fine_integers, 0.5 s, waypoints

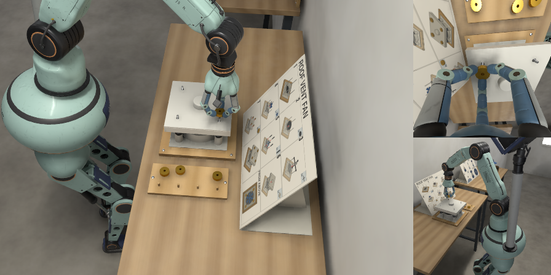R 397 -277 158, -1 -1 -100, -62 78 0, 21, tips 0 -18 146, 17 9 146, -16 10 146. Base. Camera 160 -1111 1071, 15 62 -77, 98 -22 1
39694,-27744,15794,10310,-29575,35,2138,0,-1799,14561,1692,941,14609,-1606,963,14582,0,0,0

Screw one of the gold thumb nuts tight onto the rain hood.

39720,-27908,14533,10315,-29578,45,629,0,-892,14160,354,221,13900,-409,401,13973,2,-9,0
